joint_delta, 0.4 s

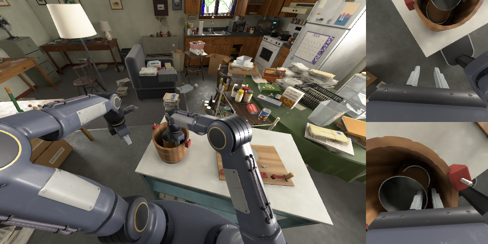R joints -43 66 -2 65 -15 63 90, 467 166 168, 0 0 -100, -63 -78 -1, 23. L joints 15 -1 -4 108 -20 67 -48, 341 376 301, 0 0 -100, -59 -81 0, 37. Torso joints 576. Base. Camera 51 21 791, 68 16 -71, 23 -97 0

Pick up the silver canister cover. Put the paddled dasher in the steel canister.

R492474501485505542496500 B500500500
